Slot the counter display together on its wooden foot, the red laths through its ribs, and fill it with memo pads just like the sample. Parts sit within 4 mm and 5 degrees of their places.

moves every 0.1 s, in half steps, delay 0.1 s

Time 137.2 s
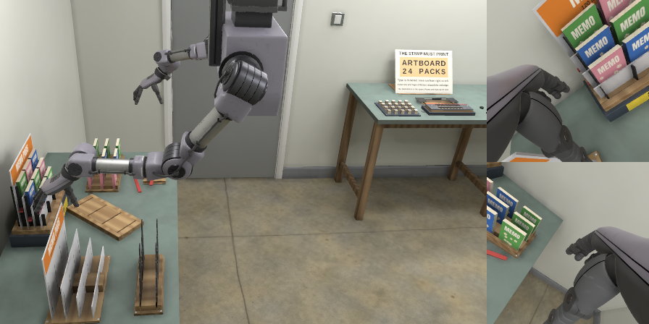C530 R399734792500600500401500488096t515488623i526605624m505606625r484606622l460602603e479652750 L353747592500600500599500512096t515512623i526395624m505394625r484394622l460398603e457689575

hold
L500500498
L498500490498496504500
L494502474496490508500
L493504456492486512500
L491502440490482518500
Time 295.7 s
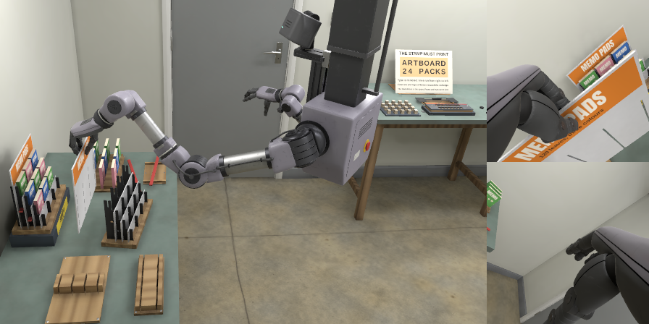C530 R526724772466580548418449525096t515488623i526605624m505606625r484606622l460602603e616752718 L379696602486599502599514495000t515460624i521447626m505448625r489449621l471449609e469706588

L545470607499508497500
L549476608499508497500
L548486604499506497500
L547494601498506499500t502480492r500501500
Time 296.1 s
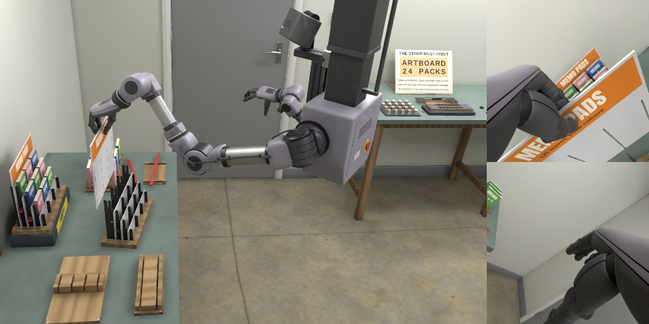C530 R526724772466580548418449525096t515488623i526605624m505606625r484606622l460602603e616752718 L390690625488599502599513489000t515460624i521447626m505448625r489449621l471449609e472704607

L530508583500506500500
L512520562
L496524530
L488518509500502500500
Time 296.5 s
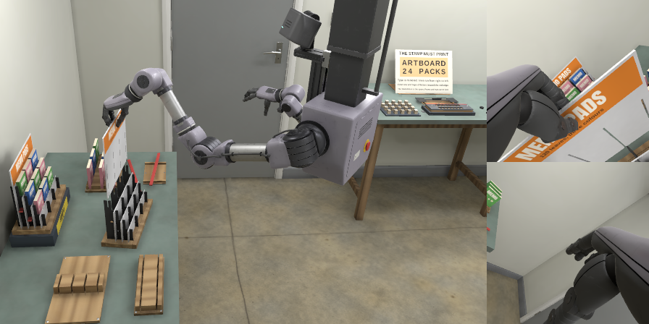C530 R526724772466581548418449525096t515488623i526605624m505606625r484606622l460602603e616752718 L395692641488599502598512486000t515460624i521447626m505448625r489449622l471449609e477705620

L491512501
L496504501
hold
hold
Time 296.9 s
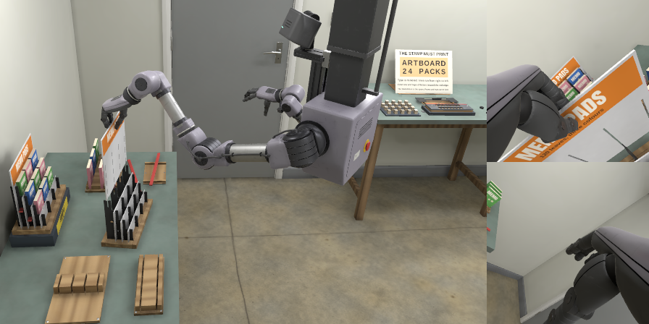C530 R526724772465581548418449525096t515488623i526605624m505606625r484606622l460602603e616752718 L393694642488599502598512485000t515460624i521447626m505448625r489449622l471449609e478706620

hold
hold
hold
L499498497
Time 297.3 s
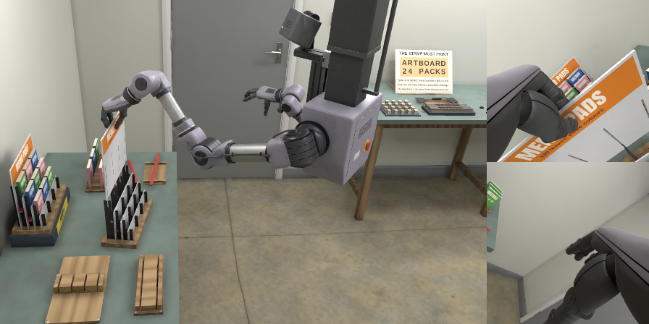C530 R526724772465581548418449525096t515488623i526605624m505606625r484606622l460602603e616752718 L393694642488599502598512485000t515460624i521447626m505448625r489449622l471449609e478706620

hold
L500498500
hold
Lm500504498r500502499
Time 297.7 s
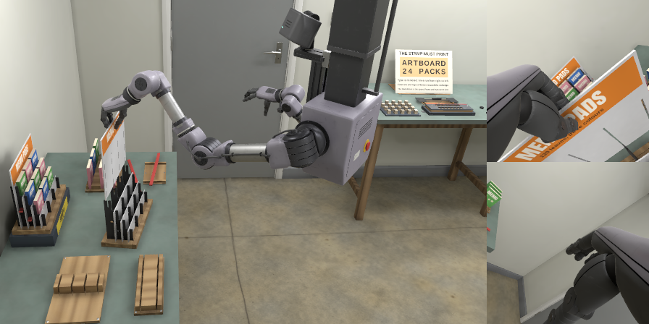C530 R526724772465581548418449525096t515488623i526605624m505606625r484606622l460602603e616752718 L393694642488599502598512485000t515460624i521447626m505448625r489449622l471449609e478706620

L500502500498500499500
L497506501497500497500
L497512503497500497500
L497516501
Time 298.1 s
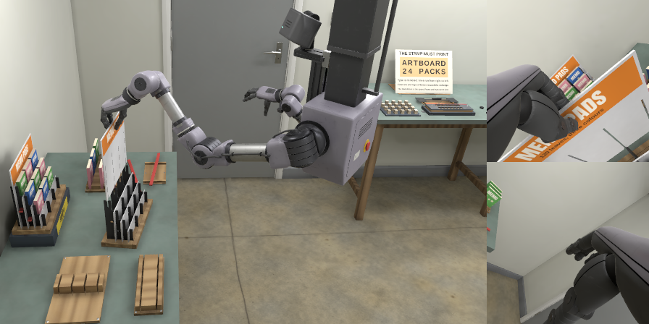C530 R526724772465581548418449525096t515488623i526605624m505606625r484606622l460602603e616752718 L393695642489599501598511485000t515460624i521447626m505448625r489449622l471449609e478705620

L500518500498500499500
L500516500
L499510502
hold
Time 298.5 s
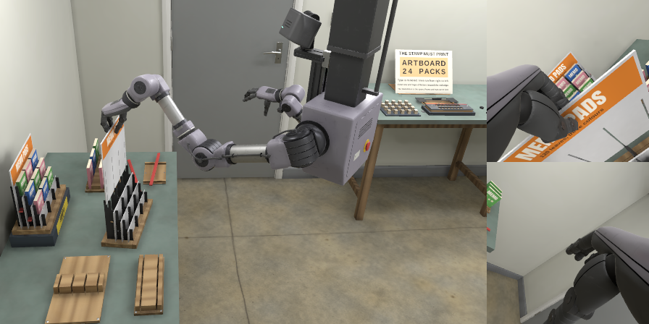C530 R526724772465581548418449525096t515488623i526605624m505606625r484606622l460602603e616752718 L393699642490599500598510485000t515460624i521447626m505448625r489449622l471449609e478707620

hold
hold
L500516500
L499534497
L499552497
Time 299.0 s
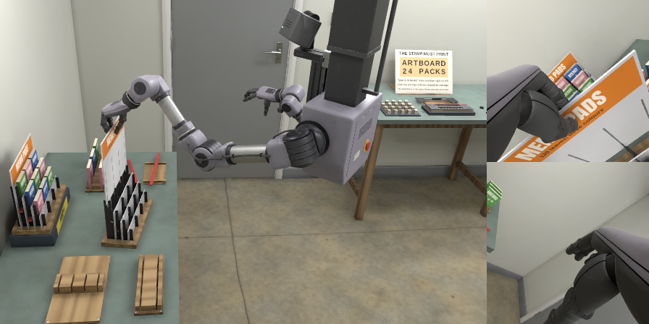C530 R525724772465580548418449525096t515488623i526605624m505606625r484606622l460602603e616752718 L393700642490599500598510485000t515460624i521447626m505448625r489449622l471449609e479708619

L500558500
L500562500
L500562500
L499564497
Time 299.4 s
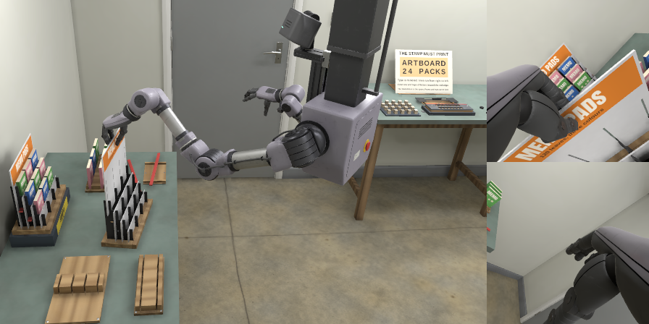C530 R526724772465581548418449525096t515488623i526605624m505606625r484606622l460602603e616752718 L393712642490599500598510485000t515460624i521447626m505448625r489449622l471449609e482716617

L499564497
L500556500502500501500
L500544500
L500534500
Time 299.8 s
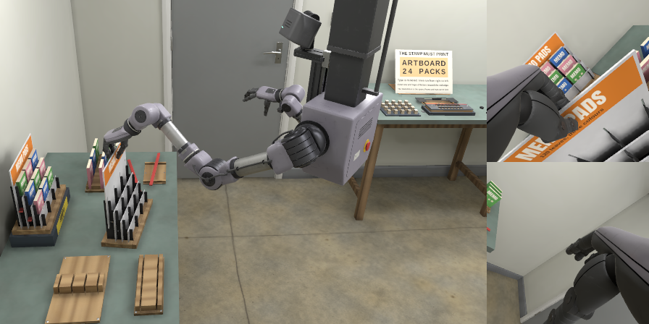C530 R526724772465581548418449525096t515488623i526605624m505606625r484606622l460602603e616752718 L393726642490599501598510485000t515460624i521447626m505448625r489449622l471449609e485724614

L500528500
L500520500
L500514500
hold
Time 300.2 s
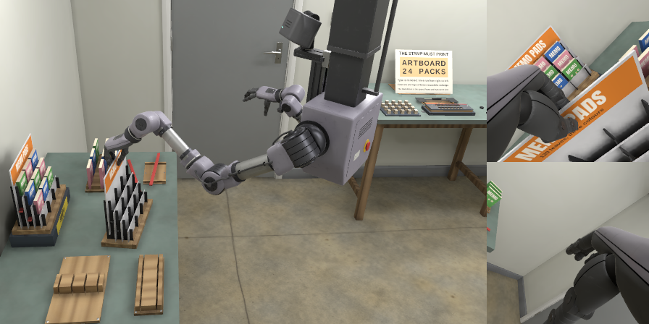C530 R526724772465581548418449525096t515488623i526605624m505606625r484606622l460602603e616752718 L393732642489599501598511485000t515460624i521447626m505448625r489449622l471449609e487727613

L498502499
hold
L500498500
L500498500
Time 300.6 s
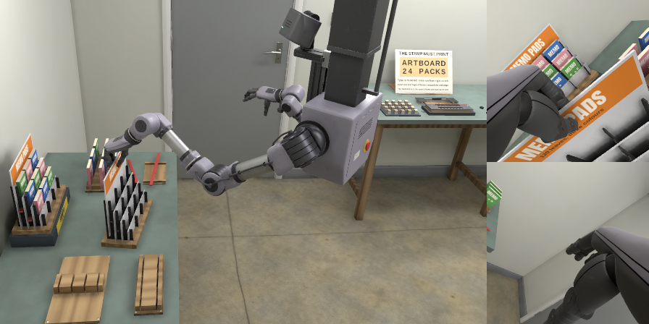C530 R526724772465581548418449525096t515488623i526605624m505606625r484606622l460602603e616752718 L393734642490599501598510485000t515460624i521447626m505448625r489449622l471449609e487728613

L500504500
L500512500
L500520500
L502524501
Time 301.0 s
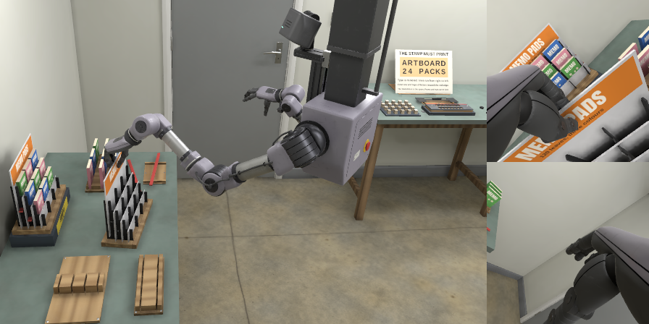C530 R526724772465581548418449525096t515488623i526605624m505606625r484606622l460602603e616752718 L393735642490599501598510485000t515460624i521447626m505448625r489449622l471449609e488728612

L502520501m500503499
L500514500
hold
L500502500
